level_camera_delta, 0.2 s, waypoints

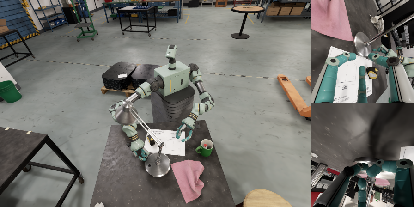R -139 935 504, 31 80 -52, 86 -1 51, 16, tips 0 9 142, 17 9 109, -17 10 109. L 110 847 606, -60 48 -64, -32 -88 -35, 35, tips 0 26 147, 22 -13 147, -22 -13 147. Camera 1819, -4 66 75, 100 6 0

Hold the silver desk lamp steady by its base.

R503495496490480510495t500491505i500500499m500500500 L468519484495499505499t500499500i500500500m500500500
